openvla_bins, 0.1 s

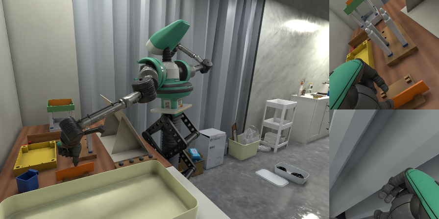R 25 -428 1735, -6 97 25, -59 -24 77, 20, tips 15 29 124, 21 65 126, 4 64 125, -12 65 121, -27 67 109. L -365 210 731, -10 93 34, 56 34 -76, 6, tips 15 -31 124, 16 -61 125, 6 -43 74, -10 -40 66, -21 -39 59. Base. Camera 479, 4 -97 -25

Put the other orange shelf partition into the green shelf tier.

128 128 128 128 128 128 55 128 128 128 128 128 128 128 128 128 128 128 128 128 128 128 128 135 130 128 130 128 17 128 128 128 128 128 128 128 128 128 128 128 128 128 128 128 128 128 128
